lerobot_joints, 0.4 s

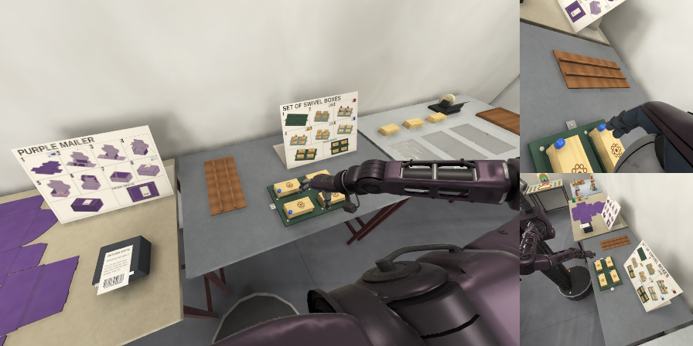R joints 16 100 -46 130 67 -24 16, 353 -296 167, 1 0 -100, 86 50 1, 81, tips 13 -10 103, 20 90 104, 6 90 106, -8 33 55, -18 33 50. Torso joints 707. Base. Camera 123 -29 646, 62 -22 -75, -33 -94 0
{"j1.pos": 15.5, "j2.pos": 100.4, "j3.pos": -45.8, "j4.pos": 129.9, "j5.pos": 66.8, "j6.pos": -24.0, "j7.pos": 15.9, "grip.pos": 100, "thumb_x.pos": 12.6, "thumb_y.pos": -10.1, "thumb_z.pos": 103.4, "index_x.pos": 19.7, "index_y.pos": 89.6, "index_z.pos": 104.1, "middle_x.pos": 5.8, "middle_y.pos": 89.6, "middle_z.pos": 105.6, "ring_x.pos": -8.2, "ring_y.pos": 33.4, "ring_z.pos": 55.2, "little_x.pos": -18.1, "little_y.pos": 32.8, "little_z.pos": 49.6, "t1.pos": 707.3, "forward.pos": 0.0, "left.pos": 0.0, "turn_left.pos": 0.0}

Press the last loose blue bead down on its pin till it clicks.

{"j1.pos": 15.9, "j2.pos": 103.2, "j3.pos": -47.4, "j4.pos": 129.5, "j5.pos": 71.6, "j6.pos": -21.2, "j7.pos": 11.6, "grip.pos": 100, "thumb_x.pos": 12.6, "thumb_y.pos": -10.3, "thumb_z.pos": 103.5, "index_x.pos": 19.9, "index_y.pos": 89.0, "index_z.pos": 103.8, "middle_x.pos": 5.7, "middle_y.pos": 89.8, "middle_z.pos": 105.6, "ring_x.pos": -8.3, "ring_y.pos": 33.5, "ring_z.pos": 54.9, "little_x.pos": -17.9, "little_y.pos": 32.8, "little_z.pos": 49.6, "t1.pos": 708.4, "forward.pos": 0.0, "left.pos": 0.0, "turn_left.pos": 0.0}
